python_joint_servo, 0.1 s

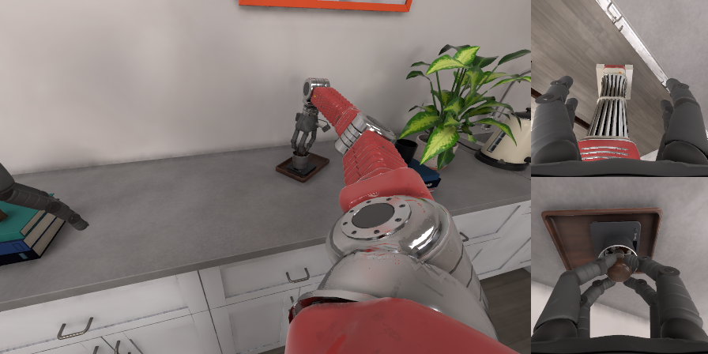R joints 56 78 -28 40 -110 94 56, 361 -837 1013, 14 -2 -99, 17 99 0, 9, tips 20 -11 144, 18 14 144, -18 13 144, -18 -14 145. L joints 106 6 -81 82 -78 102 -11, 468 -58 1157, 0 0 -100, 0 -100 0, 126, tips 18 74 147, 18 -74 147, -18 -74 147, -18 74 147. Torso joints 463. Camera 73 -76 1407, 43 -71 -55, -86 -52 0
right.servo_j([0.978, 1.364, -0.496, 0.694, -1.918, 1.641, 0.977])
right.gripper.move(0.009)
right.move_thumb(0.020, -0.011, 0.144)
right.move_index(0.018, 0.014, 0.144)
right.move_middle(-0.018, 0.013, 0.144)
right.move_ring(-0.018, -0.014, 0.145)
left.servo_j([1.854, 0.102, -1.413, 1.432, -1.354, 1.780, -0.198])
left.gripper.move(0.126)
left.move_thumb(0.018, 0.074, 0.147)
left.move_index(0.018, -0.074, 0.147)
left.move_middle(-0.018, -0.074, 0.147)
left.move_ring(-0.018, 0.074, 0.147)
torso.move(0.463)

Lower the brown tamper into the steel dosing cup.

right.servo_j([0.984, 1.361, -0.499, 0.691, -1.925, 1.642, 0.976])
right.gripper.move(0.000)
right.move_thumb(0.020, -0.012, 0.144)
right.move_index(0.018, 0.015, 0.144)
right.move_middle(-0.018, 0.014, 0.144)
right.move_ring(-0.018, -0.015, 0.145)
left.servo_j([1.854, 0.101, -1.413, 1.432, -1.354, 1.780, -0.198])
